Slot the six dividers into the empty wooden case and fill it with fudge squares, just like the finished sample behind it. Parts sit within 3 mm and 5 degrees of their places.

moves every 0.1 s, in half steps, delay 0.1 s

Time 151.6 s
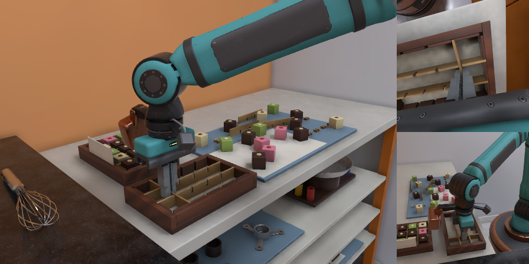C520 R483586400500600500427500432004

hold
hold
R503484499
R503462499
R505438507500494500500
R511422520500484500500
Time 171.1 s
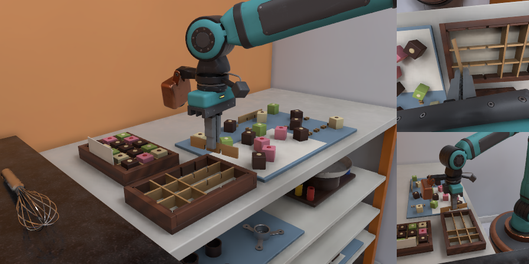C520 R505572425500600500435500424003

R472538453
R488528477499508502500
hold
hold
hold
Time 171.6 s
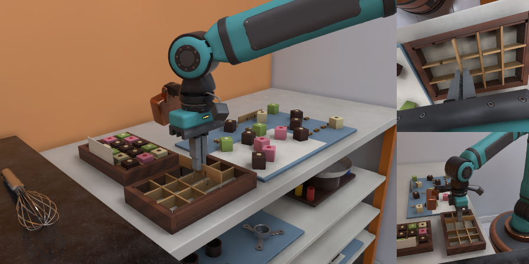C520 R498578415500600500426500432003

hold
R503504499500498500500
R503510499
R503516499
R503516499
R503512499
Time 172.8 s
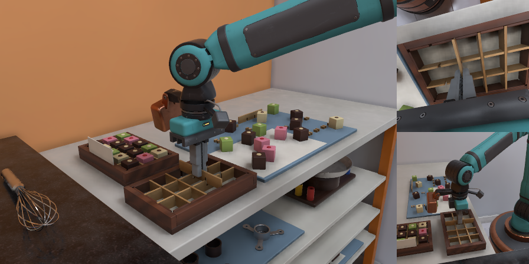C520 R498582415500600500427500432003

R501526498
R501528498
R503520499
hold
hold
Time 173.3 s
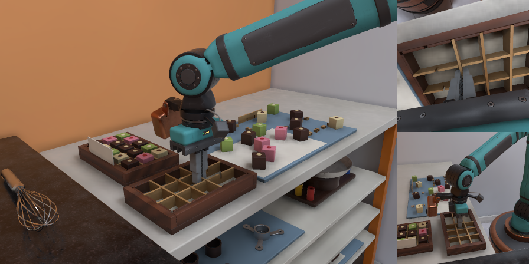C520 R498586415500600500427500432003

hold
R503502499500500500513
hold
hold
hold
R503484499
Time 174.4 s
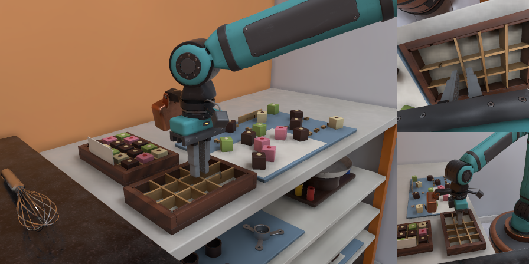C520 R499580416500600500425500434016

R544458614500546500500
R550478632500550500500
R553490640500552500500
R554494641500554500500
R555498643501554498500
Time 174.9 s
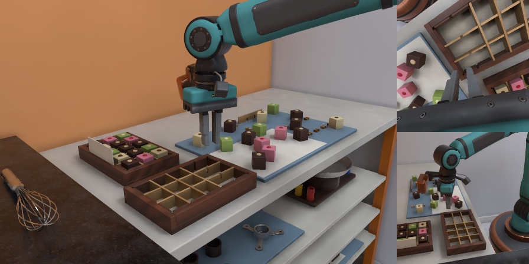C520 R506572436500600499409499459016

R558498643503554499500
R557498644503552499500
R555498643503552499500
R555498643500552500500
R556498642500554500500
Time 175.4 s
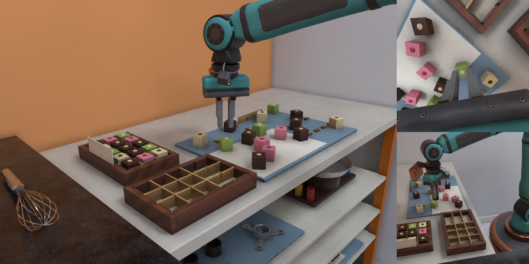C520 R517572464500600500400500494016

R556498642500554500500
R555498643501554498500
R555498643503552499500
R555500643503552499500
R558500643503552499500
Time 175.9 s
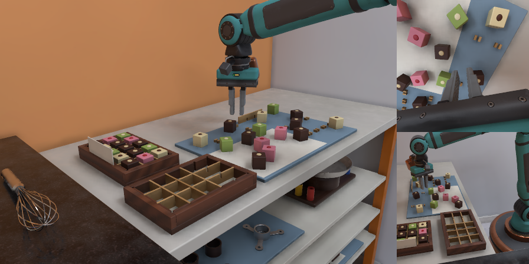C520 R527571491499600499404500530016

R555498643501554498500
R554502641500554500500
R554510638500552500500
R547522618500544500500
R536534588501530498500
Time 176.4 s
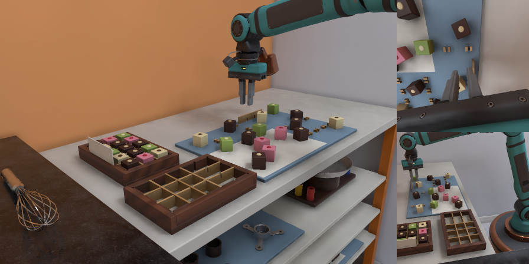C520 R538572519499600499421500561016

R522536554501518498500
R512524528
hold
R502502501502500501500
hold
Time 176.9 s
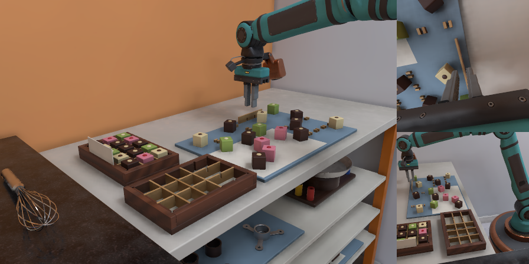C520 R543578531500600500431500572016

R501498498
hold
R501506498
R503524499
R503540499
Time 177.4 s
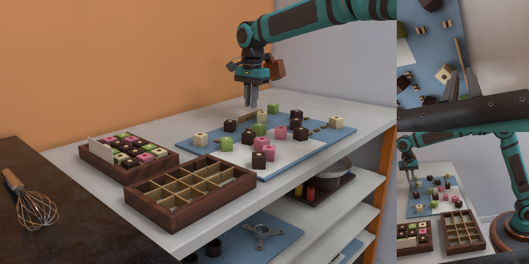C520 R543578531500600500430500572016

R502550501
R500544500
hold
R501510498
hold
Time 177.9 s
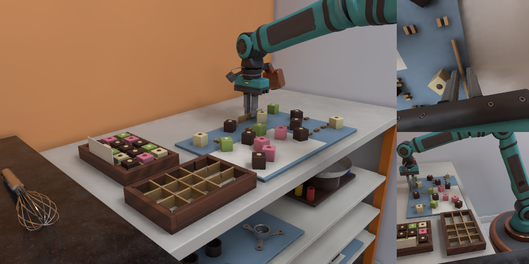C520 R543587532500600500430500572016

hold
hold
R501498498500500500484
hold
hold
hold
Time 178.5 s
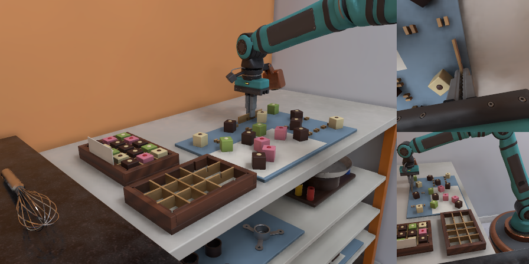C520 R543587531500600500430500572003

R501496498
R501490498
R501478498
R501454498
R500432496500498500500
R494422478500490500500
R486424452500478500500
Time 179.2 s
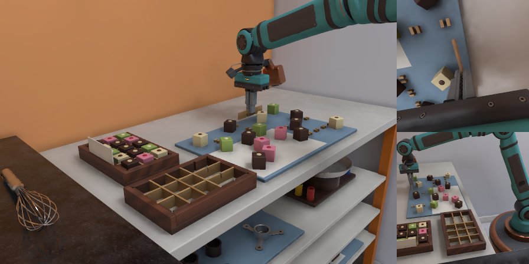C520 R543582531500600500430500572003

R476442419500464500500
R468460393500456500500
R463478377500450500500
R460490370500448500500
R459496367500448500500
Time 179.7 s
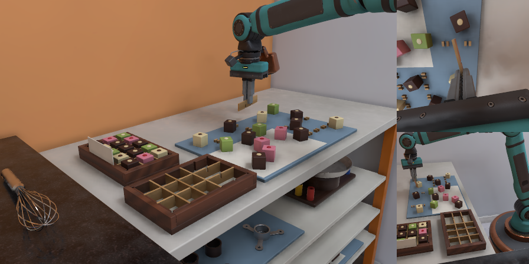C520 R538571517500600500416500555003

R459498367500448500500
R459498367499448502500
R459498367499448502500
R461496368499448502500
R461496368499448502500
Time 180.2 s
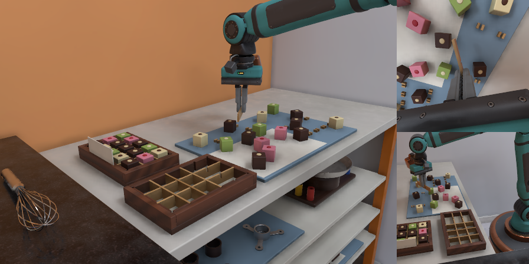C520 R529571491500600501402500522003

R461496368500448500500
R459496367500448500500
R459498367498448499500
R459498367497448501500
R461498368497448501500
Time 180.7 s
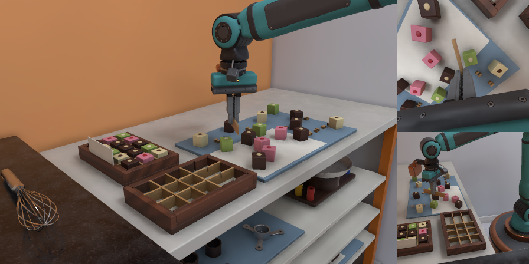C520 R521571465500600501401500486003

R461498368499448502500
R461496368499448502500
R461500368499448502500
R459508372499448502500
R462520378500450500500
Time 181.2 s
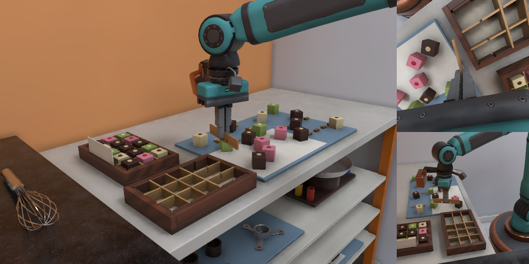C520 R512571440500600501412500452003

R472532402500462500500
R481540433497476501500
R492532463497488501500
R497520485
hold
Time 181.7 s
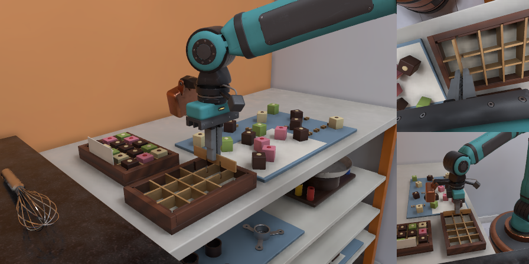C520 R506577422500600500426500433003

hold
hold
hold
R501504498
R501510498
R501516498
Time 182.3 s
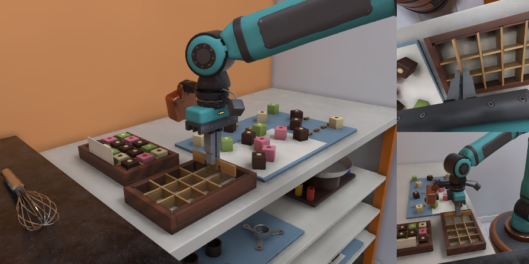C520 R506579422500600500427500432003

R503518499
R503512499
hold
R501504498
hold
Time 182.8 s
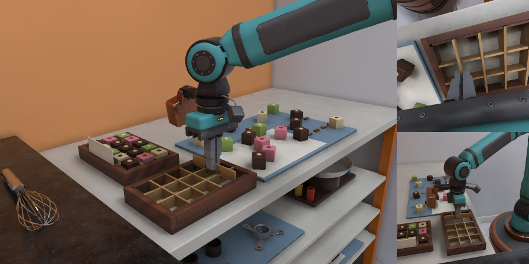C520 R506582422500600500427500432003

hold
R501508498
R501518498
R501526498
R501526498
R503520499
hold
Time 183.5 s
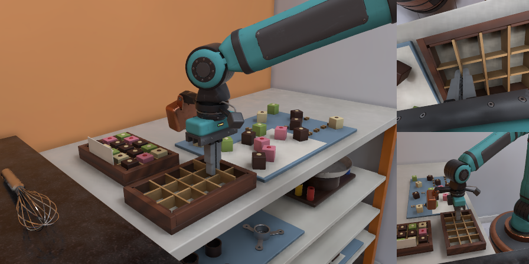C520 R506585422500600500427500432003

hold
hold
R503502499500500500538
hold
hold
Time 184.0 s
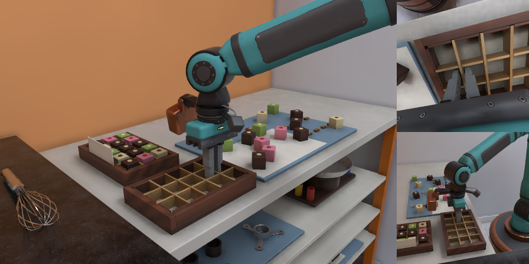C520 R506587422500600500427500432022

hold
hold
hold
R500484500
R501462498
R504440500502506501500
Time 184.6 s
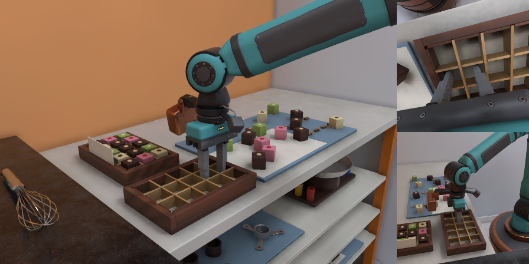C520 R506586422500600500427500432041

R511430504502518501500
R522432510500530500500
R536444518500542500500
R549458527500546500500
R560470533500550500500
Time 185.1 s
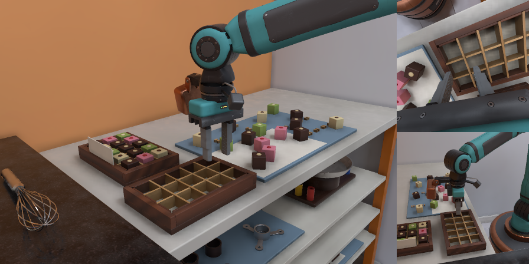C520 R509575423500600500417500445041

R565480536500550500500
R567488537500550500500
R567496537500550500500
R567500537500550500500
R567504537500550500500
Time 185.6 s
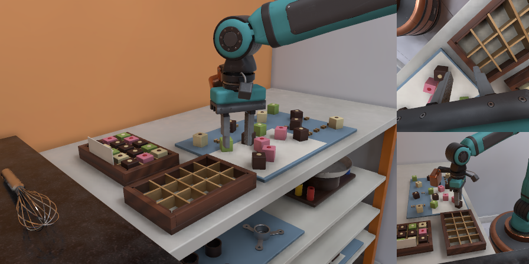C520 R521572430499600500403499476041

R565512536501550498500
R558520532501544498500
R548530526501532498500
R534532517
hold
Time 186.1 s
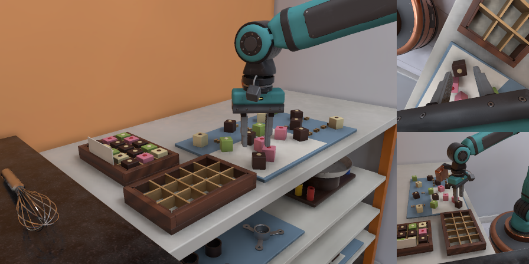C520 R532576437500600500400500505041

hold
hold
R503498499
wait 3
R503508499500502500500
R502520501
R502528501
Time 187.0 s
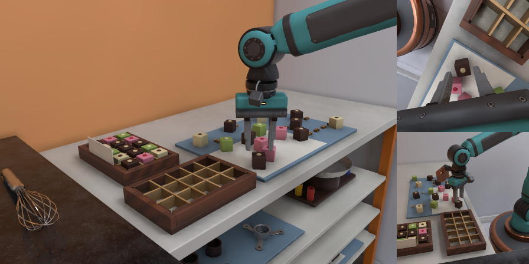C520 R534578437500600500400500507041

R502528501500502500500
R501520498
hold
hold
hold
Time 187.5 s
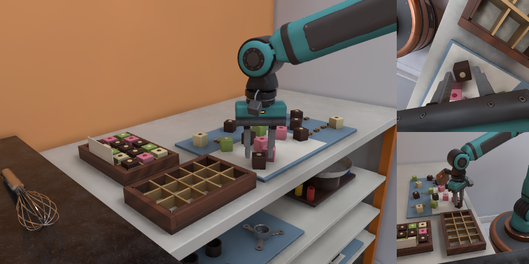C520 R534583438500600500400500508041

R503498499
hold
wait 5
R503498499499500502497
R503498499499500502496
R503498499500500500497
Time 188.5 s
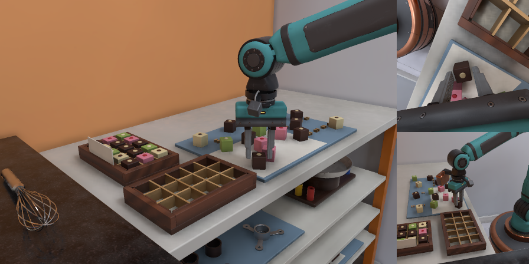C520 R534583438500600500400500508037

hold
R503496499502500501497
hold
R503496499500500500497
R502498501500500500500
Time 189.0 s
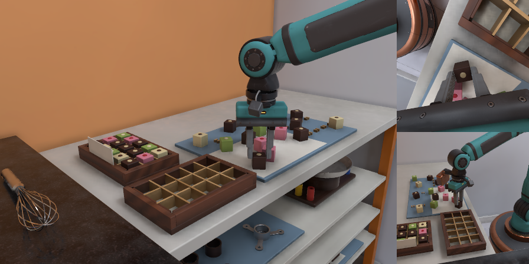C520 R534583438500600500400500508031

hold
R503498499500500500497
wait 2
R501494498
R501486498
R501468498
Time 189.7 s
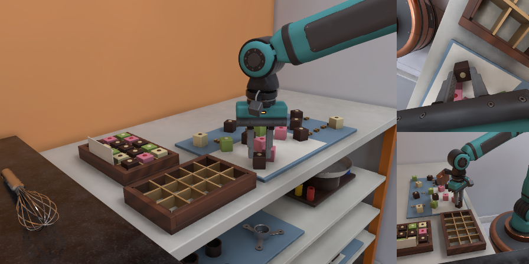C520 R534583438500600500400500508029

R503442499
R494426494500496500500
R476422486500488500500
R450434471500476500500
R422452455500466500500
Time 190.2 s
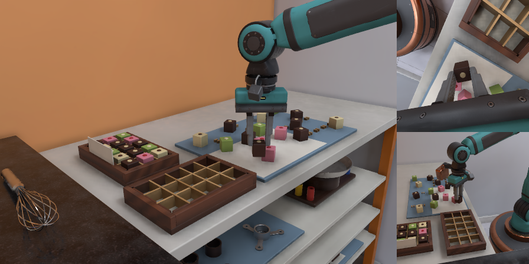C520 R533573437500600500400500507029

R402470442500460500500
R388484434500456500500
R383492431499454502500
R381496430499454502500
R383498431499454502500
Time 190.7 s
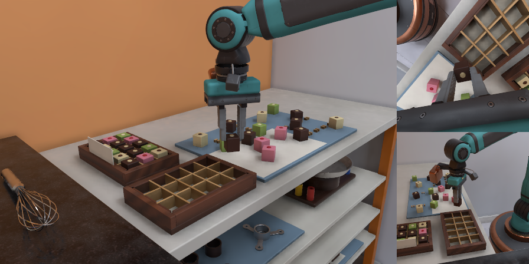C520 R514567427501600500402501481029

R382498433499454502500
R382498433499454502500
R383498431499454502500
R384502432499454502500
R390510435499456502500
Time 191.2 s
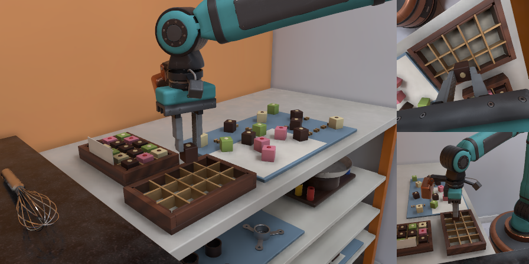C520 R491567414500600500413500451029

R405520444499462502500
R429530459
R457528475
R480520486500496500500
hold
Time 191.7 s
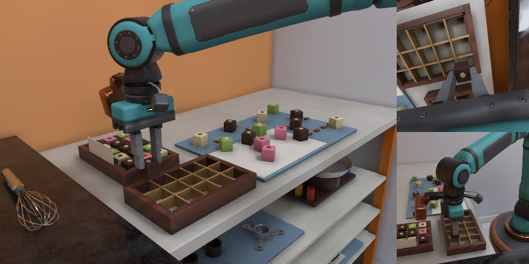C520 R473572405500600500426500433029

hold
hold
R503496499499500502500
hold
hold
hold
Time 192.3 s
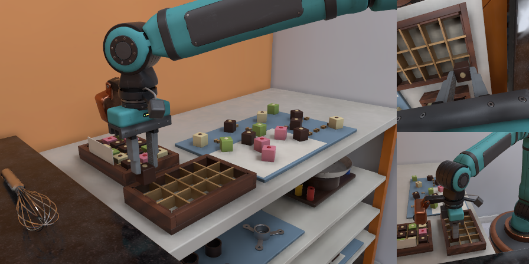C520 R472573404500600500426500432029

R502518501
R502538501
R502554501
R503554499500498500500
R503538499
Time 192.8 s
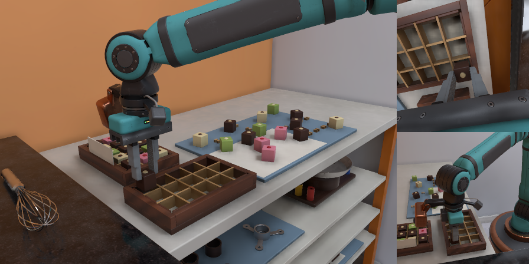C520 R472577404500600500426500432029

hold
hold
hold
hold
R503498499500500500512
hold
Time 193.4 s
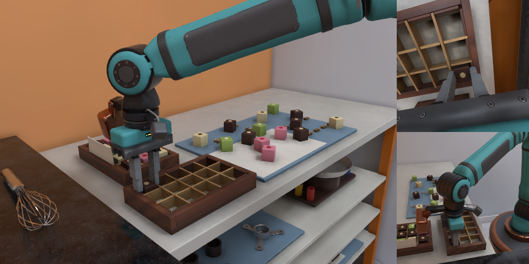C520 R472583404500600500427500432029

hold
hold
R503488499
R503472499
R511454504500498500500
R526440515500494500500
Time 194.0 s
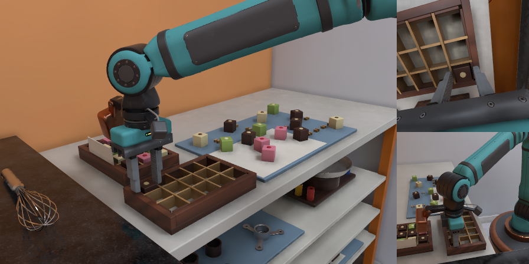C520 R472582404500600500427500432041

R552442530500488500500
R580454549500484500500
R603468562500480500500
R615482572502478501500
R619490574502476501500
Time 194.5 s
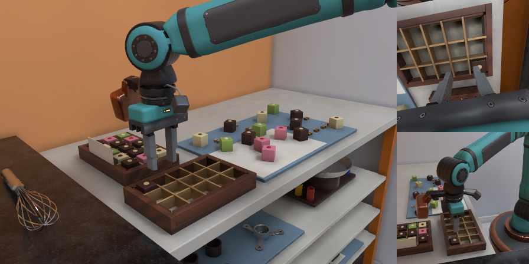C520 R482573410500600500432500426041

R621496575502476501500
R621498575501476498500
R621498575501476498500
R621496575501476498500
R621496575500476500500
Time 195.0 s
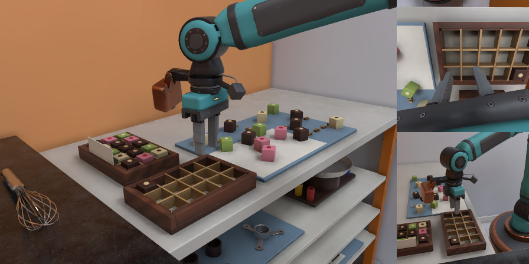C520 R505572425500600500445500416041

R621496575500476500500
R621498575500476500500
R617504573503476499500
R614512571503478499500
R597524559503480499500
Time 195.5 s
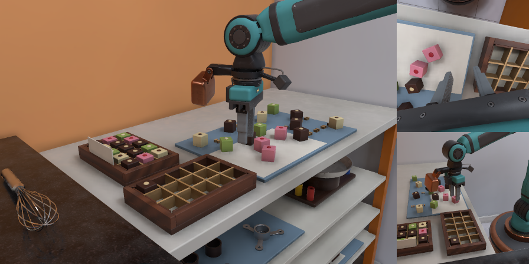C520 R528572440499600499460499408041

R571532544
R545532526
R522522513
hold
hold
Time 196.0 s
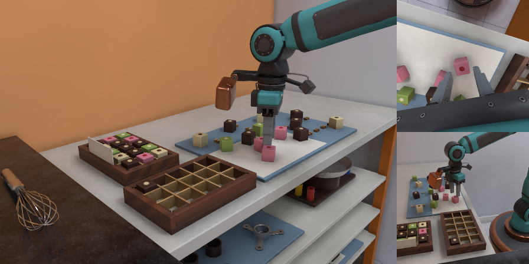C520 R542577448499600500468500405041

hold
hold
R501508498
R501518498
R501528498500498500500
R501528498
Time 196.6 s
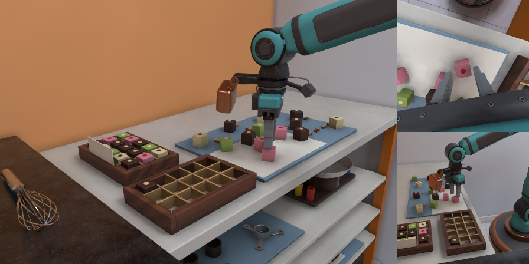C520 R542579448500600500468500405041

R501520498
hold
hold
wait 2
R503498499500500500497
R503498499500500500496
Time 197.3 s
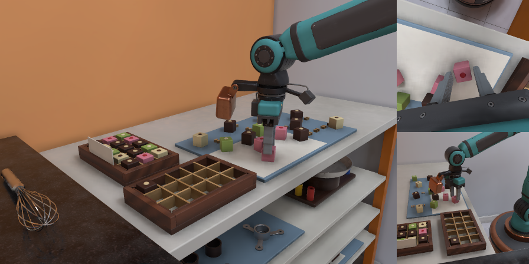C520 R542583448500600500469500405041

hold
R503498499500500500497
hold
R501498498500500500497
hold
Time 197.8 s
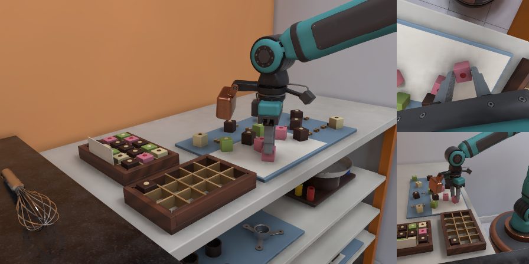C520 R542583448500600500469500405034

R501498498500500500497
hold
hold
R503494499
R503486499
R502466501
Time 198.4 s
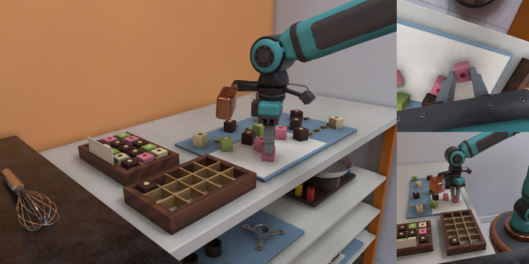C520 R542583448500600500469500405029

R500442500
R492424490500504500500
R473420475500508500500
R447432453500514500500
R420452430500520500500
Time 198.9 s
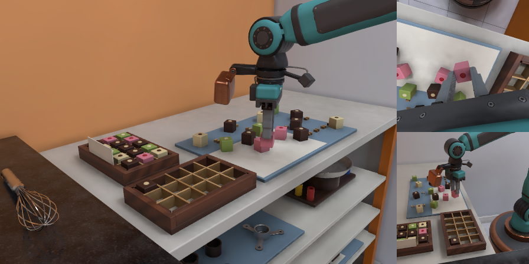C520 R540572446500600500467500406029

R400472414500524500500
R390486403499528502500
R385494400499528502500
R384496397499528502500
R384498397499528502500
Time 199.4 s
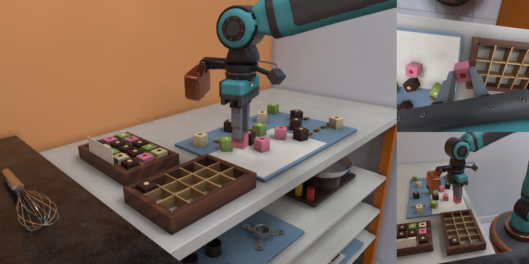C520 R520567430500600500451500413029

R383498399499528502500
R383498399499528502500
R383498399499526502500
R385502400499526502500
R388508402500526500500
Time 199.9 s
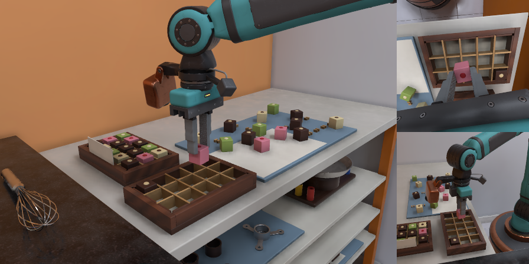C520 R496567411500600501436500423029

R404518414500524500500
R427530434
R455530458499510502500
R478522478
hold
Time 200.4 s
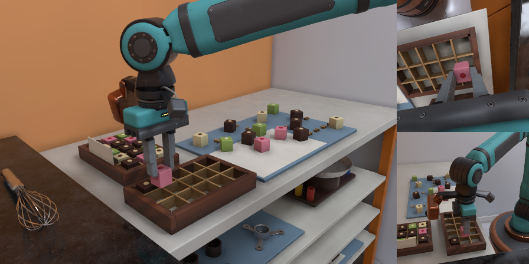C520 R480572397500600501427501432029

hold
hold
hold
R503518499
R503538499
R503554499500498500500
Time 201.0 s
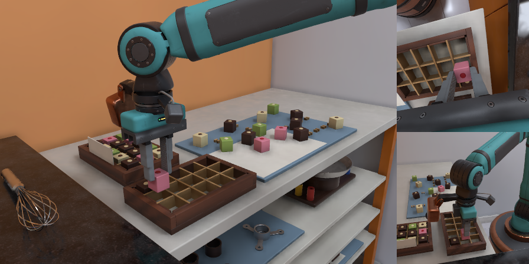C520 R479573396500600500426500432029

R501554498
R503538499
hold
R503504499
hold
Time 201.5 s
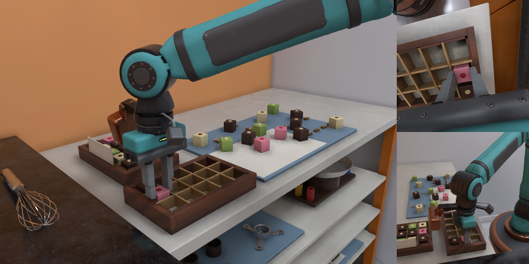C520 R479582396500600500427500432029

hold
R503498499500500500512
hold
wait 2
R503488499
R503472499
